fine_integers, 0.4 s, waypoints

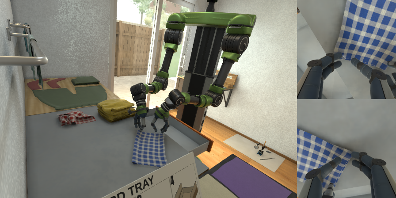R 574 -93 863, 0 0 -100, -43 -90 0, 24, tips 0 -21 146, 12 20 146, -12 20 146. L 505 10 864, -1 0 -100, 68 -73 0, 21, tips 0 20 145, 12 -19 146, -12 -19 146. Base. Camera 1254 397 1382, -78 -52 -36, -59 80 12
57358,-9283,86326,30622,-6991,-43,2383,0,-2110,14553,1152,1972,14636,-1151,1992,14630,50461,1013,86374,-29185,-11557,83,2128,0,1959,14541,1151,-1890,14646,-1151,-1869,14639,0,0,0

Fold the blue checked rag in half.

57312,-8439,83870,30636,-6975,-22,2396,0,-2137,14560,1151,1959,14651,-1151,2027,14640,50326,1676,83848,-29289,-11372,63,2174,0,1984,14548,1152,-1924,14656,-1152,-1902,14649,1,2,-1
